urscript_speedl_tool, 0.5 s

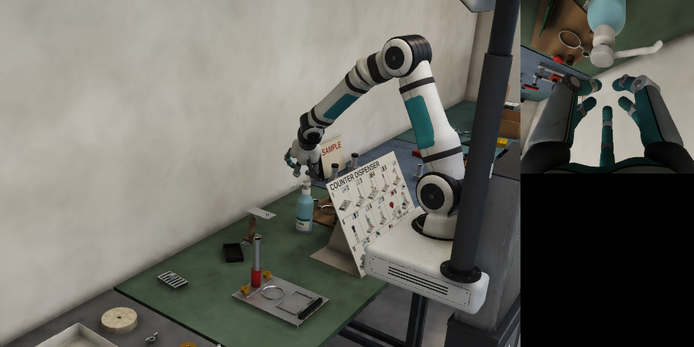R 165 722 1894, -4 78 63, -71 -47 53, 38, tips 0 -27 147, 26 -9 147, 16 22 147, -16 22 147, -26 -8 147. Base. Camera 943, 1 37 93, 100 -3 0

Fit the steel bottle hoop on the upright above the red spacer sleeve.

speedl(in_tool([-0.111, -0.013, 0.157, 0.56, 0.29, 0.47]), a=5)
rq_move(193)
set_thumb([0.000, 0.000, 0.000])
set_index([0.000, 0.000, 0.000])
set_middle([0.000, 0.000, 0.000])
set_ring([0.000, 0.000, 0.000])
set_little([0.000, 0.000, 0.000])
set_base([0.000, 0.000, 0.000])
